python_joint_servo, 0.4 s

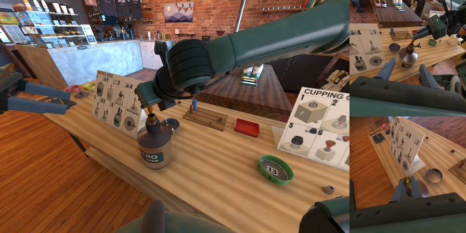R joints 131 27 -106 123 -109 54 80, 442 22 291, 67 40 -63, 50 -86 -1, 17. L joints 102 85 -75 119 -45 62 -32, 390 219 335, 31 -79 -52, -93 -37 0, 64. Torso joints 381. Base. Head -8 37. Camera 115 -12 472, 79 -11 -60, -14 -99 0
right.servo_j([2.286, 0.468, -1.849, 2.149, -1.897, 0.951, 1.402])
right.gripper.move(0.017)
left.servo_j([1.787, 1.476, -1.308, 2.076, -0.788, 1.084, -0.560])
left.gripper.move(0.064)
torso.move(0.381)
base.move(0.000, 0.000, 0.000)
head.move(-0.138, 0.648)

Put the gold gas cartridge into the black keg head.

right.servo_j([2.251, 0.456, -1.889, 2.179, -1.987, 0.943, 1.472])
right.gripper.move(0.009)
left.servo_j([1.788, 1.475, -1.308, 2.075, -0.788, 1.085, -0.559])
